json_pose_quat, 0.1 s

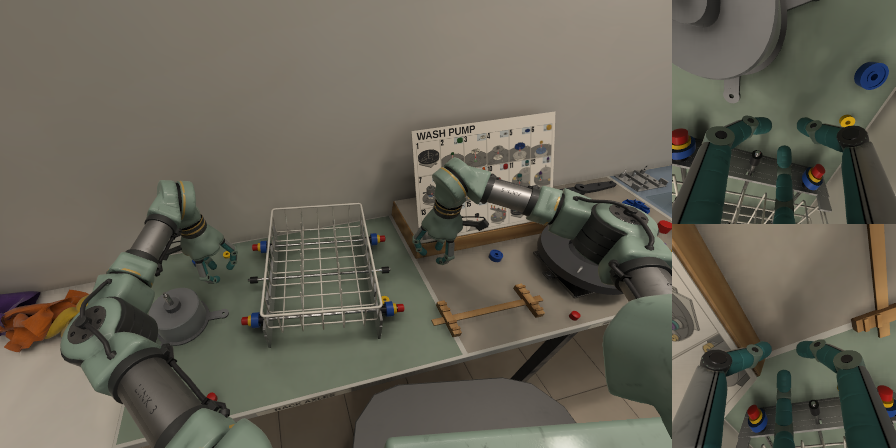R 579 -103 936, 3 -2 -100, -73 69 -3, 34, tips 0 -25 147, 22 12 147, -22 13 146. L 565 458 934, 3 -9 -100, 62 78 -6, 34, tips 0 25 146, 22 -12 147, -22 -12 147. Base. Camera 42 176 1571, 72 -3 -69, -6 -100 -2
{"right": {"position": [0.579, -0.103, 0.936], "rotation": [0.010, -0.396, 0.918, -0.014], "gripper": 0.034, "thumb": [0.000, -0.025, 0.147], "index": [0.022, 0.012, 0.147], "middle": [-0.022, 0.013, 0.146]}, "left": {"position": [0.565, 0.458, 0.934], "rotation": [0.028, 0.328, 0.944, -0.039], "gripper": 0.034, "thumb": [0.000, 0.025, 0.146], "index": [0.022, -0.012, 0.147], "middle": [-0.022, -0.012, 0.147]}, "base": [0.000, 0.000, 0.000]}

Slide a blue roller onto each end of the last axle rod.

{"right": {"position": [0.583, -0.162, 0.937], "rotation": [0.079, -0.569, 0.810, -0.118], "gripper": 0.035, "thumb": [0.000, -0.026, 0.147], "index": [0.022, 0.012, 0.146], "middle": [-0.022, 0.012, 0.147]}, "left": {"position": [0.585, 0.491, 0.932], "rotation": [0.099, 0.496, 0.857, 0.097], "thumb": [0.000, 0.026, 0.146], "index": [0.022, -0.012, 0.146], "middle": [-0.022, -0.012, 0.146]}}
